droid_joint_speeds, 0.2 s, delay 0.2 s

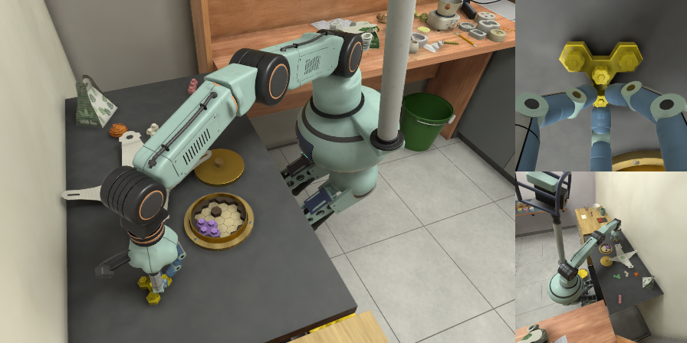R joints -39 60 33 -7 78 139, 519 437 26, 0 0 -100, -16 -99 0, 10, tips 0 -13 146, 11 6 146, -11 7 146. Torso joints 162. Base. Camera 445 844 706, -20 -67 -71, -96 29 0

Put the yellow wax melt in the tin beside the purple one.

[-0.02, -0.39, 0.52, -0.01, -0.13, -0.05, 1.00, 0.000, 0.000, 0.000, 0.000, 0.000, 0.000, 0.000, 0.000, 0.000, 0.000, 0.000, 0.000, 0.00]
